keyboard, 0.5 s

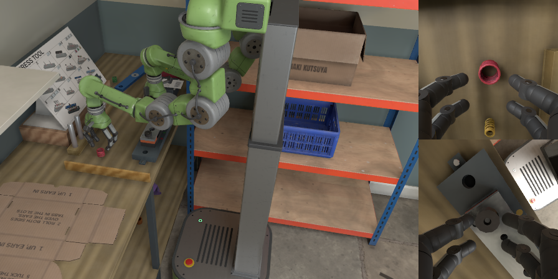R -196 899 1334, 0 100 0, 71 0 -70, 33, tips 19 -24 146, 18 24 147, -18 24 147, -18 -24 147. L -393 938 1163, 1 100 0, -96 1 28, 47, tips 18 32 147, 18 -32 147, -18 -32 147, -18 32 146. Base. Camera 985, 2 62 79, 100 -3 0

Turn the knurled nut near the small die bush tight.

R> d18 r1 s3 q58
